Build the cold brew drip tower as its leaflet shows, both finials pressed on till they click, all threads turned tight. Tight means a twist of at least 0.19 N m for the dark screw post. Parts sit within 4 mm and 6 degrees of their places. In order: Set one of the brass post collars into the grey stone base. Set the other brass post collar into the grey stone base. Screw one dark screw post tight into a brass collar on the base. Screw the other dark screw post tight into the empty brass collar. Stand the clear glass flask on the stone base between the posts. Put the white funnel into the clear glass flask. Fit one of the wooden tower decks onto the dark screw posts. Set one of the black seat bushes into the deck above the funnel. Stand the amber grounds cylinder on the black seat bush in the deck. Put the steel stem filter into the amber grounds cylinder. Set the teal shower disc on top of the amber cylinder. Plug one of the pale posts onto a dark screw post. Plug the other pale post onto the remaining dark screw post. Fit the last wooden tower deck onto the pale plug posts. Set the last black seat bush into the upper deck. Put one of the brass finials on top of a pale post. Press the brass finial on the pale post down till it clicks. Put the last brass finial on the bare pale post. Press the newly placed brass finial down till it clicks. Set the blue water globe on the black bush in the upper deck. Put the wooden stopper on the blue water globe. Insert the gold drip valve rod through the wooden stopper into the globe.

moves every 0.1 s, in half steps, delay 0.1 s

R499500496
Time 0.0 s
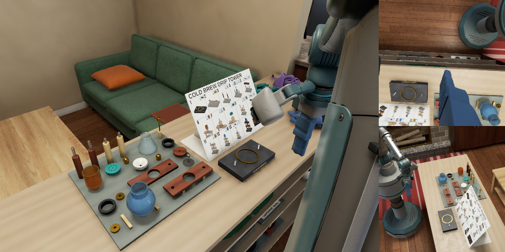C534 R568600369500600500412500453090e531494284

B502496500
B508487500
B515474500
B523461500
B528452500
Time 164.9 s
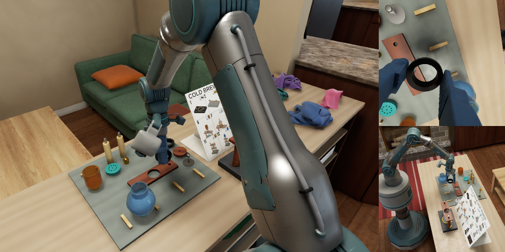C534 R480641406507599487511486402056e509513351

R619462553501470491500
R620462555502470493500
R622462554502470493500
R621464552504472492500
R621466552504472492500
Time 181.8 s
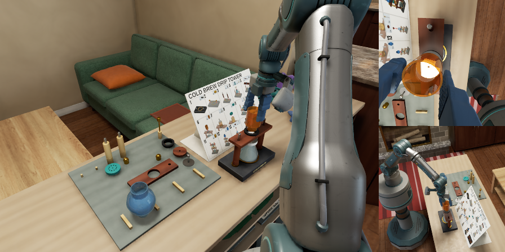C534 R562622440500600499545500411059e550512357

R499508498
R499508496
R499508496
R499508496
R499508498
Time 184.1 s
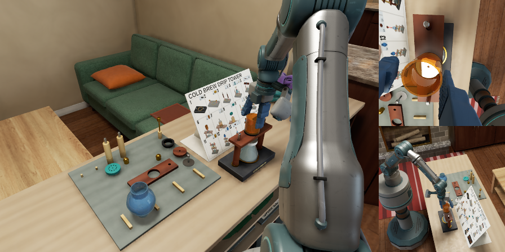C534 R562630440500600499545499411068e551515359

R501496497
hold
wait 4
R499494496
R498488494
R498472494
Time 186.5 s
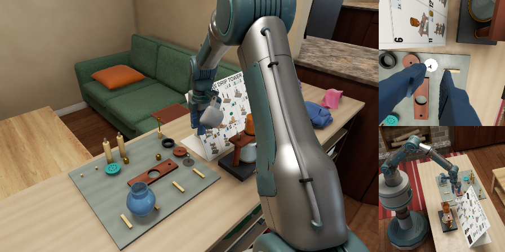C534 R507639439501600500548499412028e524519363

R470586497
R484572497
R495554497
R499538498
R501518497
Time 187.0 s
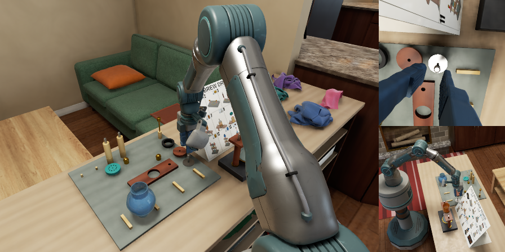C534 R499660439500600500548500412028e518530371

hold
hold
R499496498
R500500500
R501514502
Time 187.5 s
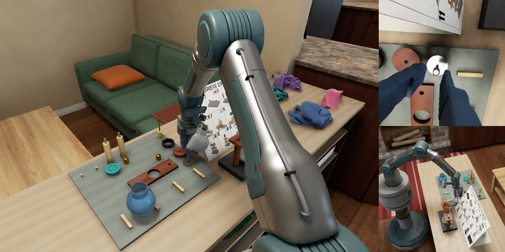C534 R499663439500600500548500412028e518532372

R501530502
R500536500
R500532500500500500481
R498516501
R498504501
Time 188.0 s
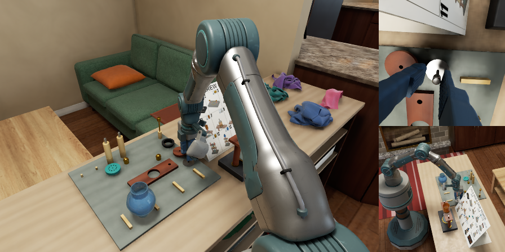C534 R499670440500600500548500412024e517536374

R498496501
R498496501502498499495
hold
R499498498500500500495
hold
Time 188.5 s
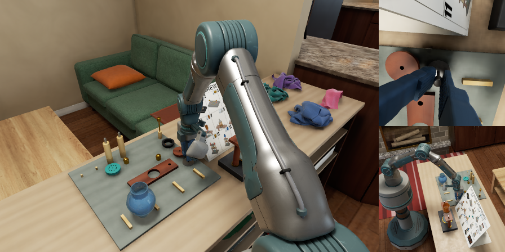C534 R498670440500600500549500413012e517537375

hold
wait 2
R499476496
R501450496
R503418497
R510398499
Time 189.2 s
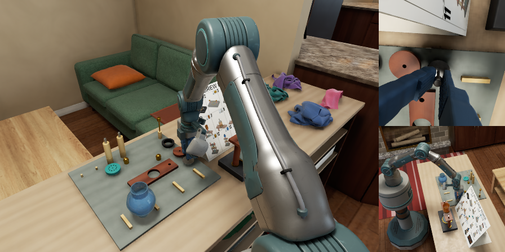C534 R498666440500600500548500413012e517535373

R519382500
R529376499
R544378501
R559386502
R577400505
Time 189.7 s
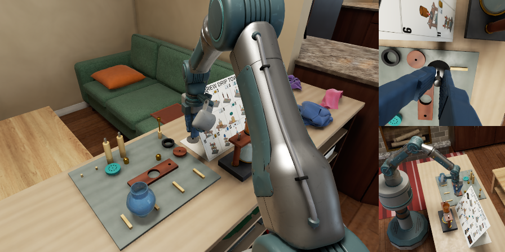C534 R505638441500600500548500413012e523520363

R593414509
R606432511
R614444510497502499500
R618452509497504499500
R618454509497504499500
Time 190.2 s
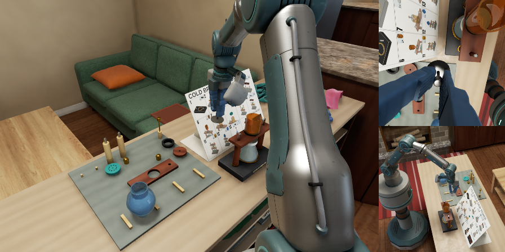C534 R529618443499600499548500412012e536512357

R611456507497504497500
R603462507497504497500
R581482506497504499500
R558506503
R529524499
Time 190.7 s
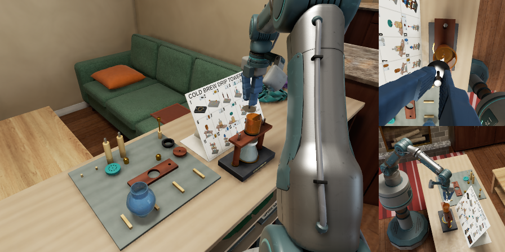C534 R556609445499600497545497411012e547512357

R510528499
R499518498
hold
hold
hold
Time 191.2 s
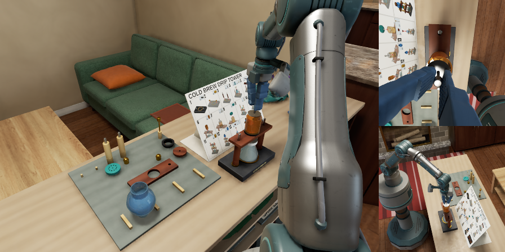C534 R560614446500600496545497411012e549514359

R501498496
R501502496
R501506496
R501508496
R501508496
R499508496
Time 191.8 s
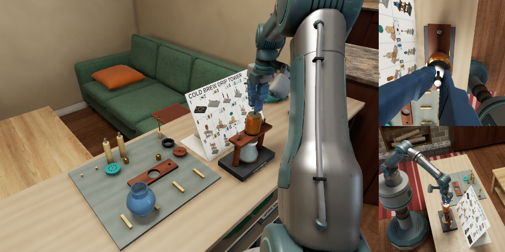C534 R560615445500600496545497411012e549514359

R499508496
R499508496
R499508498
R499508498
R499506496
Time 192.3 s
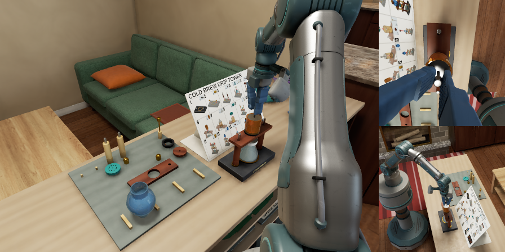C534 R560618445500600496545497411012e549515360

R499506496
R499506496
R499508498
R499508498
R499508498
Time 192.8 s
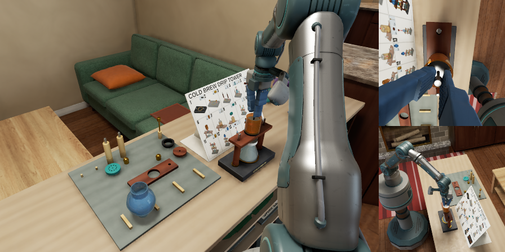C534 R560621445500600496545497411012e549516361

R499508496
R499508496
R499508496
R499508498
R499508498
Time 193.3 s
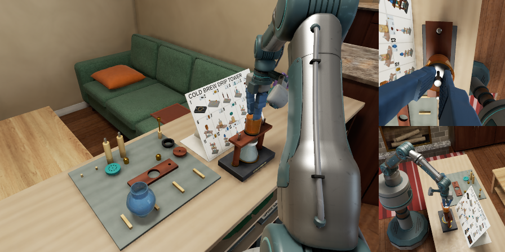C534 R560624445500600496545497411012e550517362

R499508498
R499504496
R499500496
hold
hold
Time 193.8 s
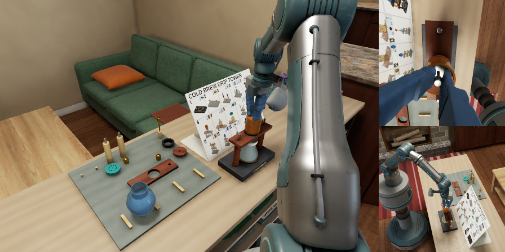C534 R560626446500600497545497411012e550518363

R500498494
R502498493500500500510
R502498493500500500504
hold
hold
hold
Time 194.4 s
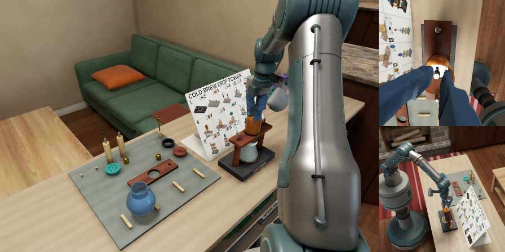C534 R560626445500600497545497411016e550517362

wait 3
R499494498
R499488498
R497468497
R490452495499500498540
R467454489499502498540
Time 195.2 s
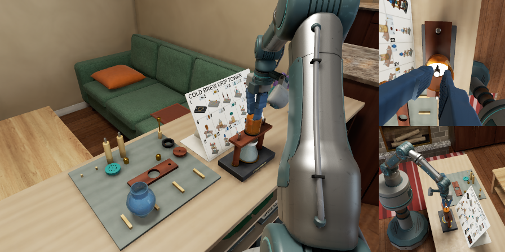C534 R560622445500600497545497411016e550516361

R438474484500506500540
R405504479500514500540
R383528476498524501539
R374542473497534499500
R374544473498538501500
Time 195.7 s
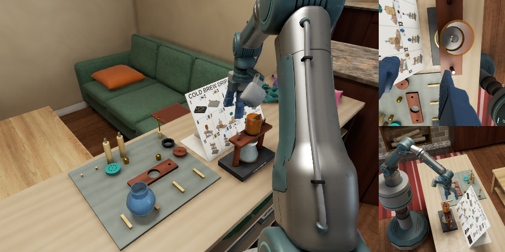C534 R539622441500600496533496406076e541513358

R373542471498542501500
R373542471498546501500
R372542473498550501500
R373544475496552501500
R373542475497554503500
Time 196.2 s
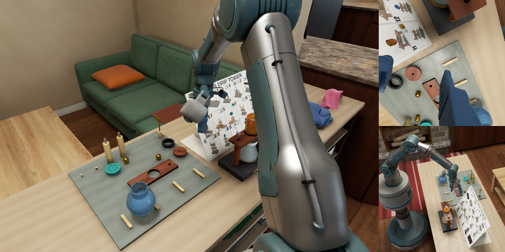C534 R507633435500600494493494400076e527516360

R371542476499554503500
R371540478499556503500
R371542478497556503500
R372544479497554503500
R372544479499552503500
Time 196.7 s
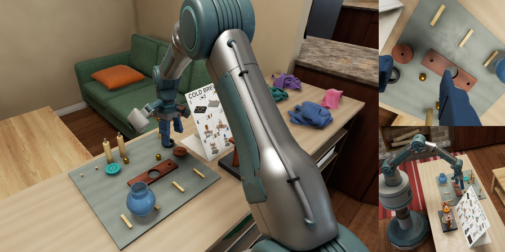C534 R474645430496600492447491416076e510524363

R373542481499552504500
R373542481499550504500
R371542484499546504500
R371542484499542504500
R376540486499536504500
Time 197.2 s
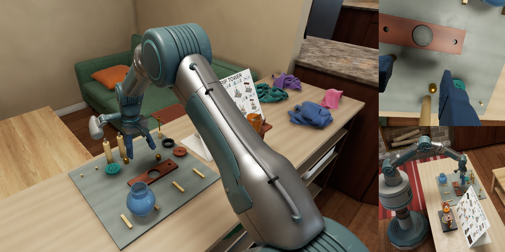C534 R441657426492599494417490446076e493537364

R383538487501530504500
R402534489501520502500
R424532490501512502500
R459532496
R485530498501502504500
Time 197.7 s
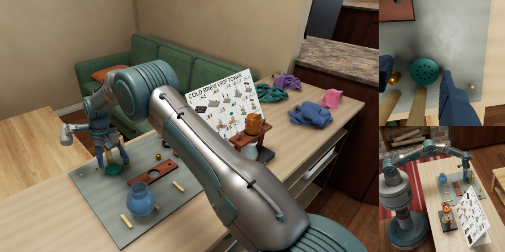C534 R415667424490599495407489464076e478555363

R501518502
hold
hold
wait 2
R504496499
R506496500
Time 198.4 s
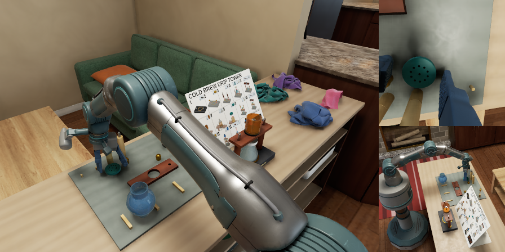C534 R414671424489599496407488464076e477559363

hold
hold
hold
R506506498
R508514498
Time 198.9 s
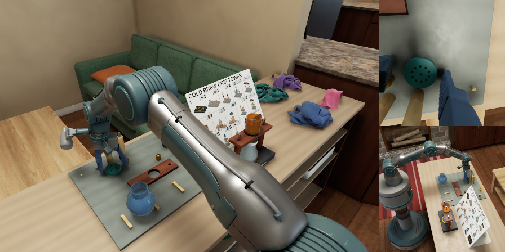C534 R415671424489599496407488464076e477558364

R508520498
R504516499
R504508499
R504500501500498500477
hold
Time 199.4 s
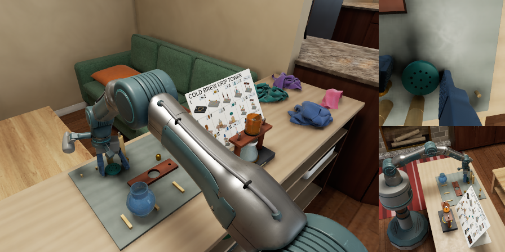C534 R416675424489599495408488464076e477561364

R506498500500500500500
hold
R504498499500500500493
hold
hold
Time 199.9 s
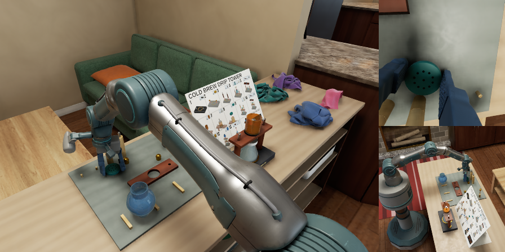C534 R416675424489599495408488463057e477561365

R514480498
R529464499
R561450500
R592450498
R613446500
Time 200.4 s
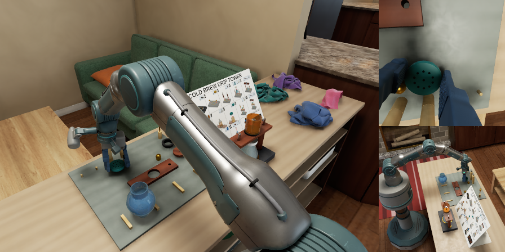C534 R424668424489599496408488463057e480553364

R621444498
R621442498499498498500
R621442500
R622442501497496497500
R623444503
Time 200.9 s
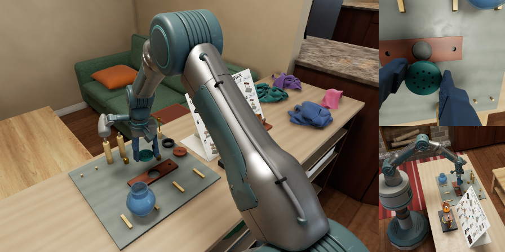C534 R454654424488599496408487462057e497531362

R621444506497496497500
R622444508
R621442510
R620442515499496496500
R619442517
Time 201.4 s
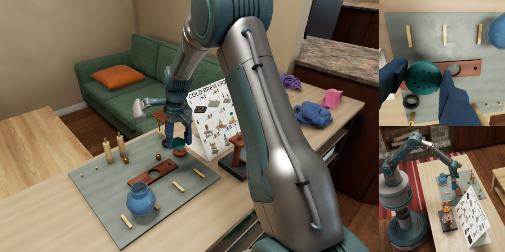C534 R485641425489599494409488461057e515518358

R620444521499496496500
R619444524
R618442528499498498500
R616442529497496499500
R616442530
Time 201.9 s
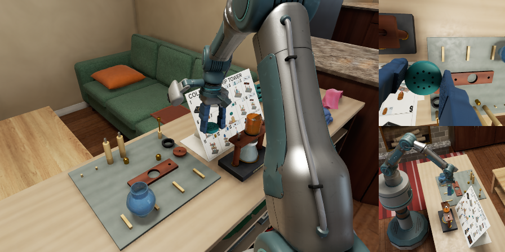C534 R515627431490599493410488458057e531511355

R615444531499498496500
R613444532
R608446531499498498500
R601454527499498498500
R577484520
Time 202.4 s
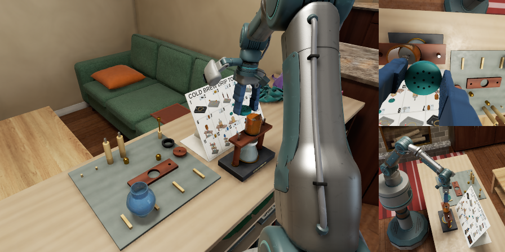C534 R544613439491599492411488456057e544511356

R550514514
R523532505
R507532502
R501518497
hold
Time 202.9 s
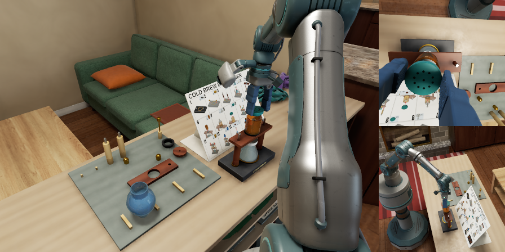C534 R554618442492599491411489456057e549515360

hold
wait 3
R496498495
R494498495
hold
hold
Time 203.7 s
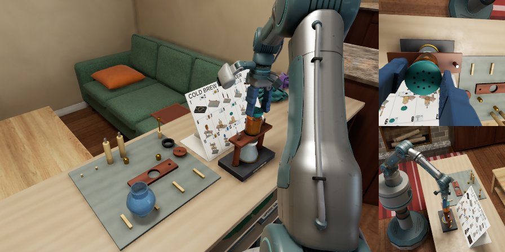C534 R553618442492599492411489456057e549515360

hold
R501498496
R501502496
R501506496
R501508497
R501508497
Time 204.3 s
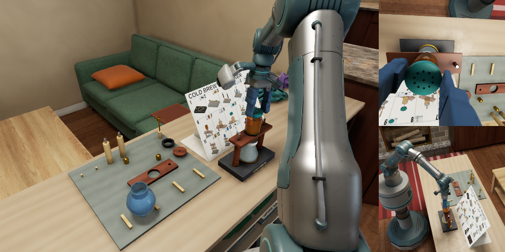C534 R553619442492599492411489456057e549515360

R501508496
R501508496
R499506496
R499506498
R497508497
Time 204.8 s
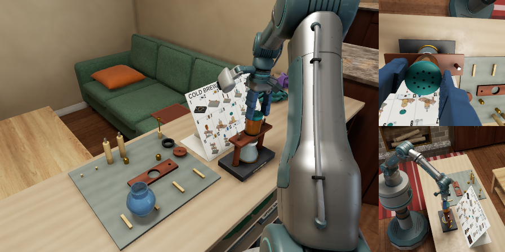C534 R554622442492599492411489456057e549516361

R497506497
hold
R499502498
hold
hold
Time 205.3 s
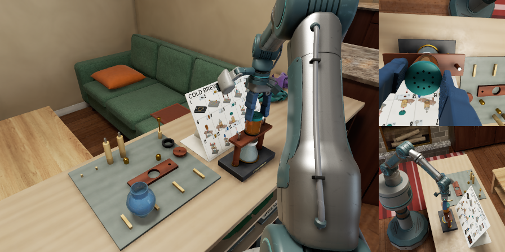C534 R553623442492599492411489456057e549516361

R499500496
R499498496500500500512
hold
hold
hold
hold
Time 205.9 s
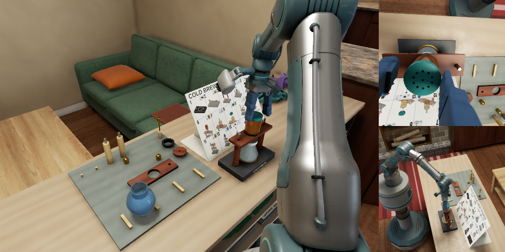C534 R553623442492599492411489456069e549516361

hold
R497492497
R496486495
R494468495
R488452495502500499473
R463448495502494499500
R432462492500488500500
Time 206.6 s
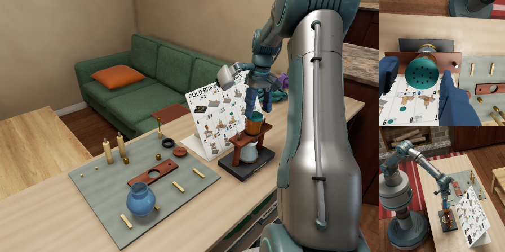C534 R552618441492599492411489456069e548514359

R399488492499480498500
R380512492501472497500
R369524491504466499500
R369524489504464499500
R369524491504460499500
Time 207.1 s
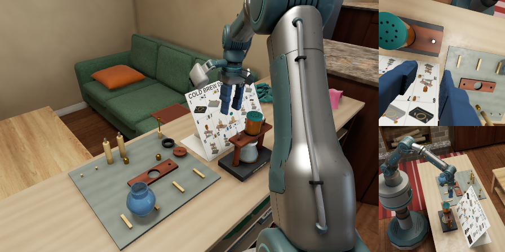C534 R527616441495600492421491439042e536513358

R369524491502456499500
R369526491503454501500
R369526491504454501500
R369526491504454501500
R369526491504454501500
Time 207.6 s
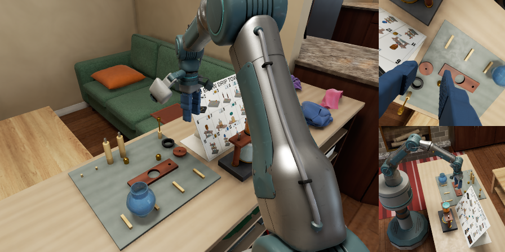C534 R494623439499600493449494414042e520518360

R369528491505452503500
R370528493505454503500
R370528493505456503500
R370530493505458503500
R370530493503460503500
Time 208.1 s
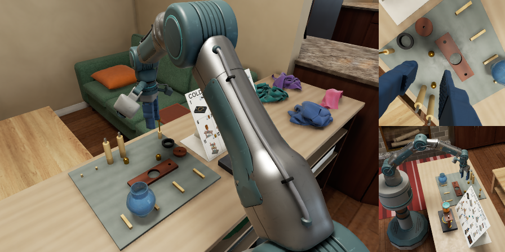C534 R460631438501600497488497401042e502529362

R372532492503464503500
R376536493503468503500
R384536492503474503500
R403534493503482501500
R427530496501490502500
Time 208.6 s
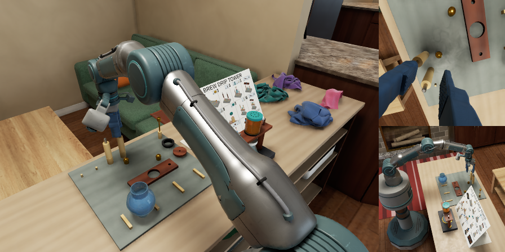C534 R428640437501600499519499402042e483549364

R460530498501496502500
R487530500
R502520499
hold
R504498499501500502500
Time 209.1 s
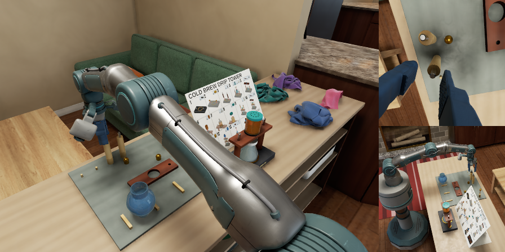C534 R417648437501600500524500403042e477563365

hold
hold
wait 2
R506496498
R508496498
R508496498
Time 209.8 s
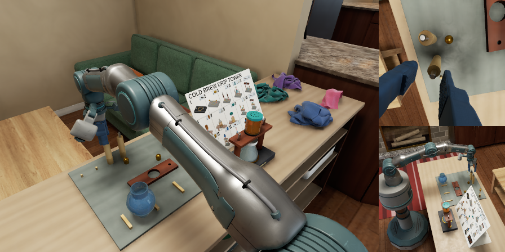C534 R417648437500600500524500403042e477562365

hold
hold
R504512499
R504528501
R504542501
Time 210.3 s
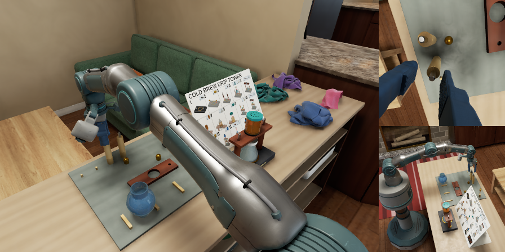C534 R418650437500600500524500403042e477562365

R502544499
R503538497
R503528497500500500475
R503514501
R501504504
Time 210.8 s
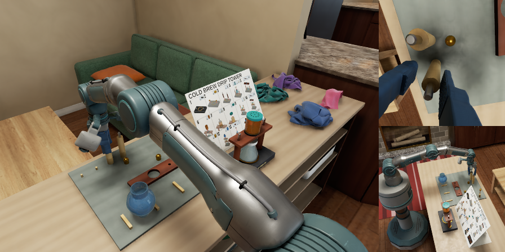C534 R418660437501600500524500403040e477568367

hold
hold
hold
R504474499
R506450498501500502490
R520426496
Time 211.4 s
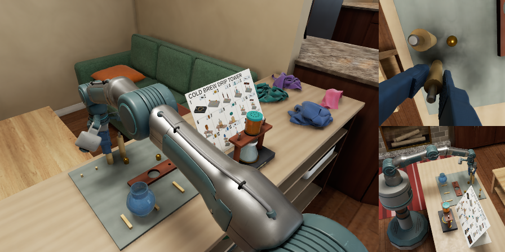C534 R417659438501600500524500403023e476569367

R542420493500500500500
R577428492
R608444489
R625456486
R628458487500502500500
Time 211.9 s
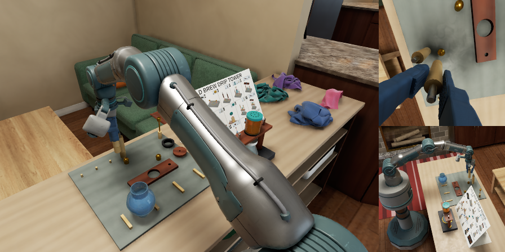C534 R431643437500600500524500403023e486546364

R626460488
R626460488499502498500
R627460490
R627458490497502499500
R625458492
